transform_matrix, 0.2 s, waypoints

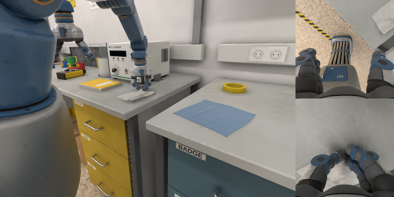R 608 -347 900, 2 0 -100, 9 -100 1, 2, tips 0 -13 114, 15 12 116, -16 11 115. L 439 -84 1082, 0 0 -100, 0 -100 0, 115, tips 0 72 116, 15 -71 117, -15 -71 117. Camera -198 -318 1135, 93 -7 -35, -9 -100 -4
right matrix: 0.996 0.088 0.023 0.608 0.088 -0.996 -0.004 -0.347 0.022 0.006 -1.000 0.900; gripper: 0.002; thumb: 0.000 -0.013 0.114; index: 0.015 0.012 0.116; middle: -0.016 0.011 0.115
left matrix: 1.000 0.000 0.000 0.439 0.000 -1.000 0.000 -0.084 0.000 0.000 -1.000 1.082; gripper: 0.115; thumb: 0.000 0.072 0.116; index: 0.015 -0.071 0.117; middle: -0.015 -0.071 0.117

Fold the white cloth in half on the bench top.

right matrix: 0.996 0.088 0.031 0.607 0.091 -0.989 -0.116 -0.346 0.021 0.118 -0.993 0.897; gripper: 0.004; thumb: 0.000 -0.014 0.115; index: 0.015 0.012 0.117; middle: -0.016 0.013 0.116
left matrix: 1.000 0.000 0.000 0.439 0.000 -1.000 0.000 -0.085 0.000 0.000 -1.000 1.082
